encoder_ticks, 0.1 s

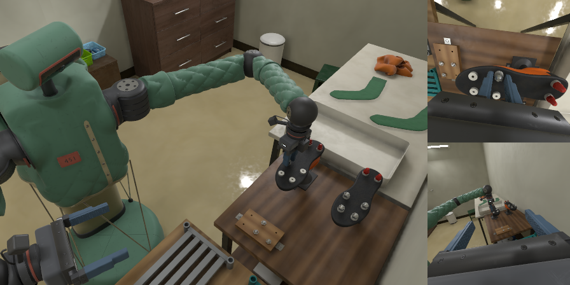R joints 53 35 -17 127 -80 60 -11, 621 -82 406, 17 98 -7, 98 -17 9, 110. L joints 90 81 -75 115 -84 103 -145, 620 525 171, 0 0 -100, 0 100 0, 25. Torso joints 488. Camera 969 -133 928, -54 48 -70, 66 75 1
2646,2445,1856,3488,1134,2732,1921,110,3067,2967,1194,3356,1092,3218,400,25,488

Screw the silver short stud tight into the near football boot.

2647,2445,1856,3489,1134,2732,1921,110,3062,2966,1201,3357,1092,3219,600,30,488
